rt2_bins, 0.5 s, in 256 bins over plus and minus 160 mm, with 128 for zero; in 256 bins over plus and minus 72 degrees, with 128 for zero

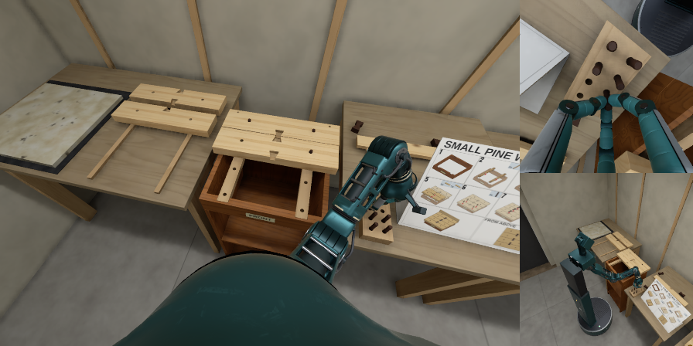R 405 -388 80, 0 0 -100, 22 97 0, 5, tips 0 -8 151, 11 6 152, -10 6 152. Base. Camera 102 -4 698, 58 -3 -82, -6 -100 0

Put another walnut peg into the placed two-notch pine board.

0 139 140 190 127 129 136 220 128 128 128 128 128 128 128 128 128 128 128 128
